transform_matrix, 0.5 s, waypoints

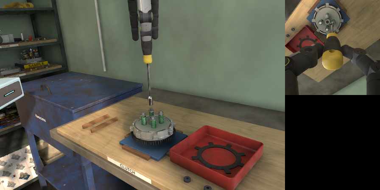R 696 21 331, 0 0 -100, -7 100 0, 26, tips 0 -26 175, 30 94 176, 0 24 177, -30 94 176. Camera 723 -590 371, -7 94 -32, 100 5 -7
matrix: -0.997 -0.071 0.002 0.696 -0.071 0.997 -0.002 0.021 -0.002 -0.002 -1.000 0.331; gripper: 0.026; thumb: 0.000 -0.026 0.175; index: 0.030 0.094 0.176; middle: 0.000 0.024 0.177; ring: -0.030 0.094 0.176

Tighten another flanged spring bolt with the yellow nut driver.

matrix: -0.874 -0.486 0.002 0.696 -0.486 0.874 -0.001 0.026 -0.002 -0.002 -1.000 0.329; gripper: 0.011; thumb: 0.000 -0.012 0.171; index: 0.030 0.095 0.176; middle: 0.000 0.002 0.169
